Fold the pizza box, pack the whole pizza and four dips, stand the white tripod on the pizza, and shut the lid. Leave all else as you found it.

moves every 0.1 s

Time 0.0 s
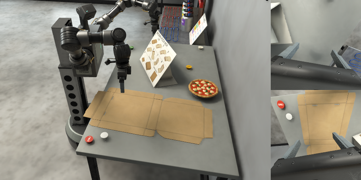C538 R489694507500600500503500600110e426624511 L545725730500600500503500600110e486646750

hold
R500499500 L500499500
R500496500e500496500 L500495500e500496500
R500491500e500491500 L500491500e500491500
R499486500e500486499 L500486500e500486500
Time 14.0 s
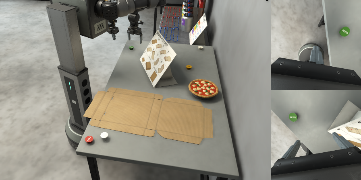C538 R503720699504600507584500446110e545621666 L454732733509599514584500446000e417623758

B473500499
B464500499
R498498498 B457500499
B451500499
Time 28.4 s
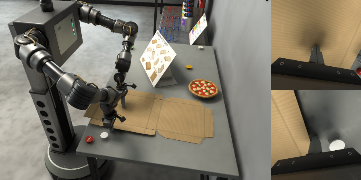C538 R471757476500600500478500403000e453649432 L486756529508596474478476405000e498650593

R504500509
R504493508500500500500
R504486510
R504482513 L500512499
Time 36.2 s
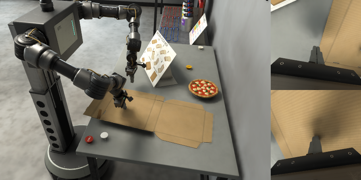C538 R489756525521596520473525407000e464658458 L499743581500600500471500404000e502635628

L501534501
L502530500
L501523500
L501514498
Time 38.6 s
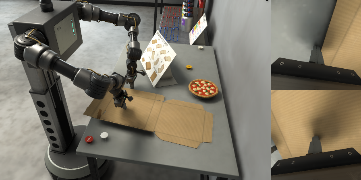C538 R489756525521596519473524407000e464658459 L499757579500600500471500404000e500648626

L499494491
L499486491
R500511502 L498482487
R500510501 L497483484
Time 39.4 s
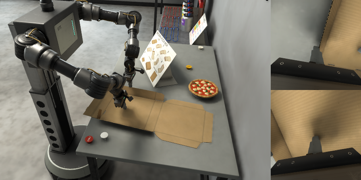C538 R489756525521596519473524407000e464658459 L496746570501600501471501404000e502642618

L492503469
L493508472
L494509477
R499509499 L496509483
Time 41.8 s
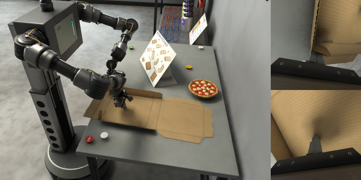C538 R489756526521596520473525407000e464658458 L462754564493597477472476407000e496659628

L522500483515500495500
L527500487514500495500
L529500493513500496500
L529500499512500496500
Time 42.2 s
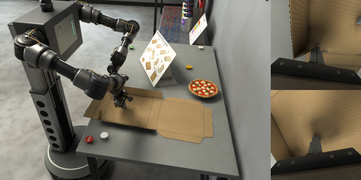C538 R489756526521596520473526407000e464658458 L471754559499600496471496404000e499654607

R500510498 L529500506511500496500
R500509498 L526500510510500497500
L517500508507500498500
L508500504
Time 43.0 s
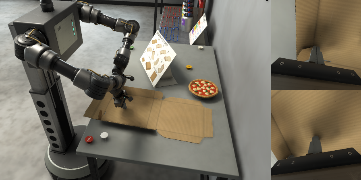C538 R489756526521596520473526407000e464658458 L480753562503599510471511405000e499650601

hold
L500502500
hold
hold
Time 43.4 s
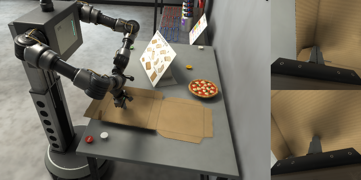C538 R489756526521596520473526407000e464658458 L480754562503599510471511405000e499651601

hold
L495494493497497501500
L489486486495495501500
L488478485493495502500
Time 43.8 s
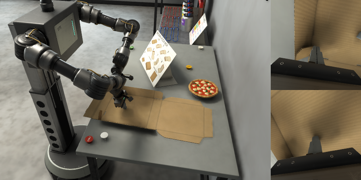C538 R489756526521596520473526407000e464658458 L478751559502600507474507404000e499650601

L490473487492496503500
L490468489493498502500
L485469491494499502500e504480501
L473478490498500501500
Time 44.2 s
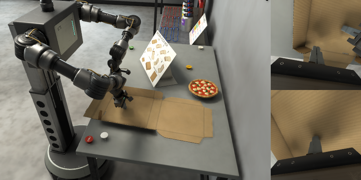C538 R489756526521596520473525407000e464658458 L472738555500600496478496403000e501643604

L460490489502500500500
L451500488503500500500e487502447
L450505488503500500500e482501442
L450510488e477509445
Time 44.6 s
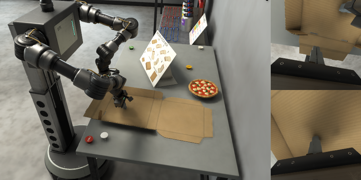C538 R489756526521596520473526407000e464658458 L453736550500600499478499402000e497642584

L451515488
L452518488
L455519488
L465522490
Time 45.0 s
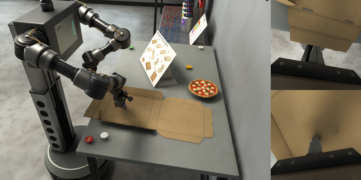C538 R489756526521596520473526407000e464658458 L433743545500600500478500402000e485652566

L477526494e479530489
L489528497e487529501
L498527500e492524507
L502521500500500500500
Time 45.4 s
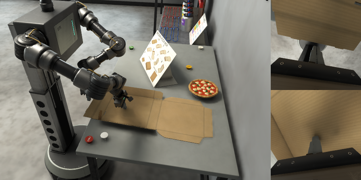C538 R489756526521596520473526407000e464658458 L426754543500600500478500402000e479663564

L502513500
L504506499
L507502498
L509500497
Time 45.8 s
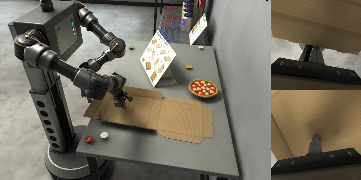C538 R489756526521596520473526407000e464658458 L428758543500600500478500402000e479665566

L509499497
L510494497
L509487498
L509484498
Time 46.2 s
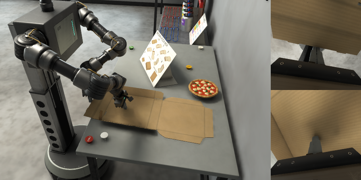C538 R490755525522596520473525407000e464658458 L429755542499600500478500402000e481663567

L509484498
L509484498
L510484498
L511484498e505478494
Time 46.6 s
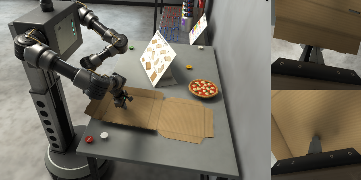C538 R490756525522596520473525407000e464658458 L430748542499600500478500402000e483658566

L512485497e505477494
L512485497
L514485497
L517485496
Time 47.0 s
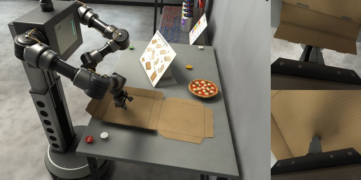C538 R490756525522596520473525407000e464658458 L434741541499600500478500402000e485650565

L520485495
L523486494
L526488494
L528491494
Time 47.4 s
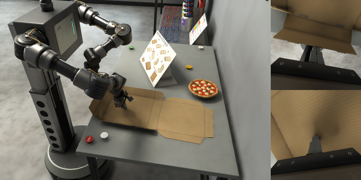C538 R490756525522596520473525407000e464658458 L441735539500600500478500402000e489643568

L524495495
L505504499
L483513504
L472520507
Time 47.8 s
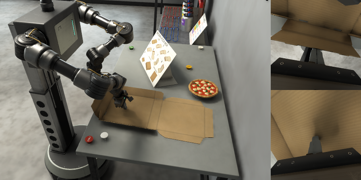C538 R490756525522596520472525407000e464658458 L443736539500600500478500402000e490643569

L471523507
L472525507
L475523506
L484515504
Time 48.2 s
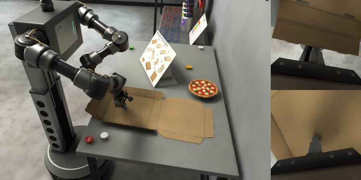C538 R490756525522596520472525407000e464658458 L431746542500600500478500402000e483655564

hold
hold
L501500500
hold
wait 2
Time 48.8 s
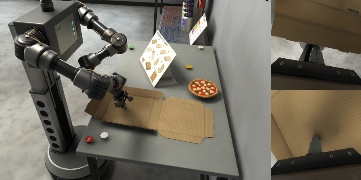C538 R490756525522596520473525407000e464658458 L429747542500600500478500402000e482656563

L501499500
hold
hold
hold
R497501499 L503502512501500500540
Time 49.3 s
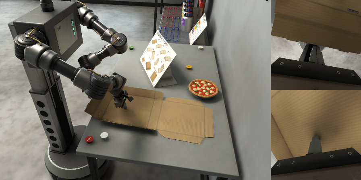C538 R490756525522596520473525407000e464658458 L429747542500600500478500402000e482656563

R496492498499500501540 L506503524502500500540e507500510
R497481495498499502540 L507504530502500500540
R496473491497497503540 L507503529502500499540
R495468483495496505540 L506504530502500499540
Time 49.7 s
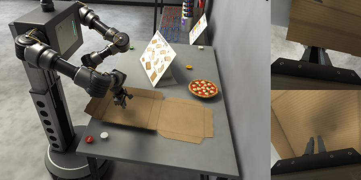C538 R488749523519597518474522406020e465653457 L432748553501600502478503402038e485657568

R497467476493495506540 L505504529502500500540
R506472469492496506540e506466493 L506504529502500500540
R515481465492497506540e504472495 L507504529502500500540
R525490460492498507540e503479498 L507504529502500499528
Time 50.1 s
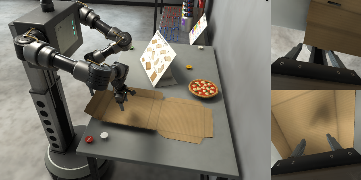C538 R490737511510599509478511403078e467640454 L434750565501600505478505403096e488659576

R530496459492499506532 L506504529502500499500
R532499459492500506500 L506504529503500500500
R530501461492500505500 L506503527502500500500
R527506468493500504500 L504502518
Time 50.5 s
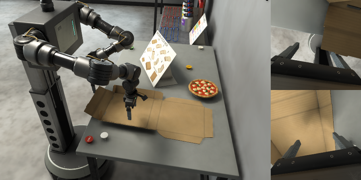C538 R503736494502600498478498402110e469636456 L437751577502600508478508403110e491661585

R520514475495500503500
R512524484497500502500
R506531491
R502533497499500500500
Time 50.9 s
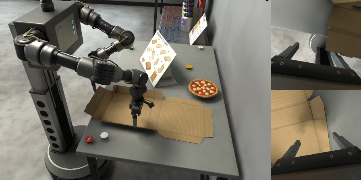C538 R509745487498600493478493403110e470642462 L437751579502600508478508403110e491661586

R501529500
R500523501
R500518501
R499514500
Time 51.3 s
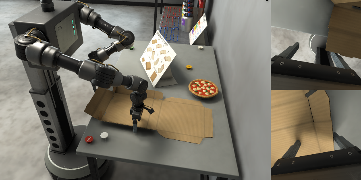C538 R510755487498600492478492403109e469649466 L437751579502600508478508403110e491661586

R499514500
R499515500
hold
hold
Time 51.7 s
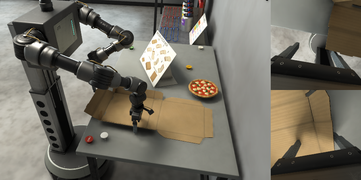C538 R510755487500600496478496402108e469650465 L436751579502600508478508403110e491661586

hold
hold
hold
hold
L504501500
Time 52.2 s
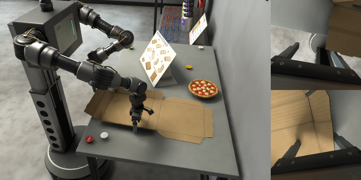C538 R510756487500600496479496402108e469650464 L436751579502600508478508403110e491661586

hold
hold
L503500499
hold
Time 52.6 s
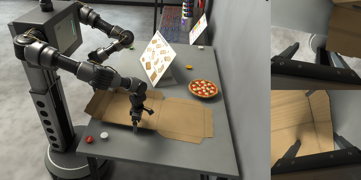C538 R510756487500600496479496402108e469650464 L437751579502600508478508403110e492661587

hold
R499513501495501501493 L507498497496500501500
R500513502495501501488 L512495494491500503500
R500512501 L515490495486502504500e517496565
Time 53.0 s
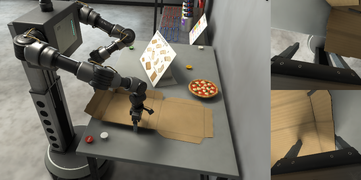C538 R510756488500600497478497402097e469650465 L438750578500600502478502403110e494660593

R499512500494500502495 L517485496483503505500e511499588
R499512500495500502500 L520484496483505505500e503499602
R499513500495500502494 L522485495483506505500e492498603
R499513500 L525488495483507505500e483495594
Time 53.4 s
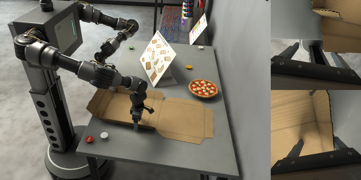C538 R510756490500600496478496402086e469650467 L445744576493597479471478407110e496659631

R499513499 L528490495484508506500
R499513500 L530493494484509506500
R499513501 L531495493485510506500
L532498494487512506500
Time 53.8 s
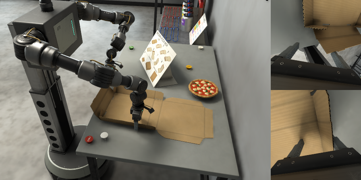C538 R511755490500600495478495403085e469650468 L455740574480589460461455420110e488655657

L532500494489514506500
L531502494491516506500
L527502494494515505500
L518502496497510503500
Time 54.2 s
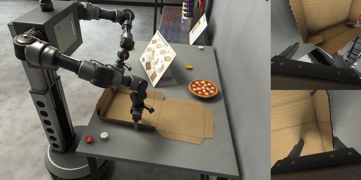C538 R511755490500600495478495403085e469650468 L466740572464581454449442437110e489652657

L509502498
hold
hold
R499513502497500501489 L509502495500504500500
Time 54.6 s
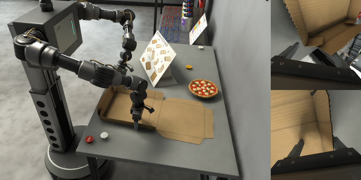C538 R511755490500600495478495403085e469650468 L467740572462581455447441439110e490652656

R499513503497500501483 L513501489500508500500
R499513503 L511500483501507500500
R498512499496500502497 L505499479502504500500
R498512500 L502499476502502499500e510498474
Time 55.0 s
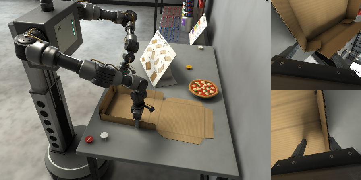C538 R511756492500600495478495403066e470650469 L470739566458581459442441444110e494651648

R498512500 L503499477502501499500
L509499482502498498500
R498512501 L516499487503495497495
L521500491504495495500
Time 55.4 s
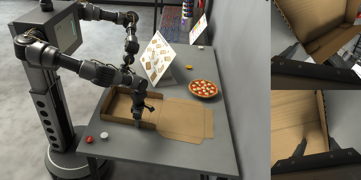C538 R511756492500600495478495403065e470651470 L473739560461584462441445440110e497650640

L522502491505497494494
L522506491506498493500
L522509491508499491497
L520512493510500489500
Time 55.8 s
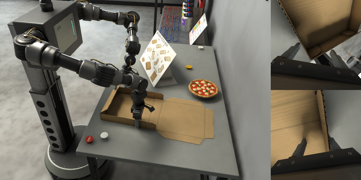C538 R511756492500600494478495403065e470651470 L480740557470590469438457435101e499648633

L517514494511501488497
L512517496513501487500
L508517497512501488500
L505512498507501492500
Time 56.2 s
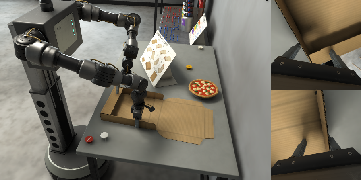C538 R511756492500600494478495403065e470651470 L484745556485598485431479431099e501647619

hold
hold
L499505503501492499508
L494504506501484499511
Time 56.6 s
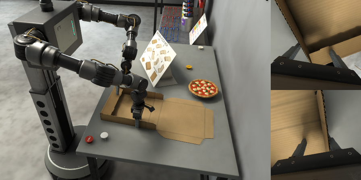C538 R511756492500600494478495403065e470651470 L484746556488598487433482428098e501647618

L491504507501480500500
L490504508501480500500e498506509
R498513500 L489504507501481500500
L489504506501481500500
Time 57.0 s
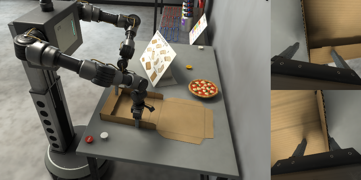C538 R511756492500600495478495403065e470650470 L480746559493598484456482412110e500650623

L489504505501481500500
L489504504501481501500
L489504503501482501500
L489504503502482501500
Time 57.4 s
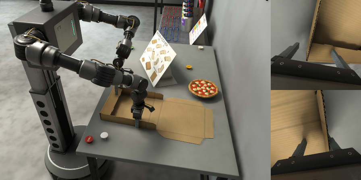C538 R511756492500600495478495403065e470651470 L476746560498598481483481403110e499653626

L489504502502482501500
L489504501502482501500
L489505500502481501500
L489505499502481501500e499507486
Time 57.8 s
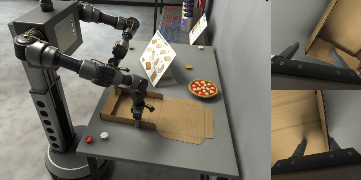C538 R511756492500600495478495403065e470651470 L472746561503598481511481402110e498656624

L490504498501482501500e499505484
L490504497501482501500
L490504497502482502500
L490504496502482502500
